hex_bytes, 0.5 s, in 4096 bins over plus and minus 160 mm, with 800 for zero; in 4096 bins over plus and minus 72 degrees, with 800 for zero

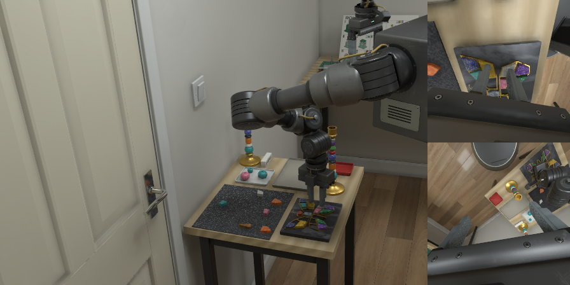R 433 505 1648, 0 100 0, -78 0 -63, 110. L 254 953 1520, 0 100 0, 76 0 -65, 31. Camera 989, -4 42 91, 100 9 0

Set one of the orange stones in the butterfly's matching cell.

80080080080080080000075359D75A800801796962
